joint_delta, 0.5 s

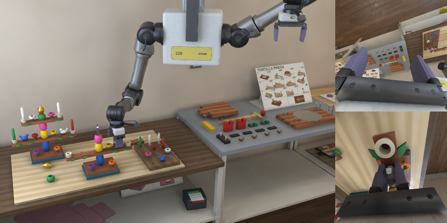R joints -9 14 7 108 16 -101 59, 339 -348 148, -1 2 -100, 87 49 0, 19. L joints -9 124 23 106 126 -91 26, 405 414 719, 0 0 -100, 0 -100 0, 94. Torso joints 615. Base. Camera 1999 90 1037, -92 -10 -39, -11 99 0

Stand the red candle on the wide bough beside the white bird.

R499500500506501494501515 B500500500
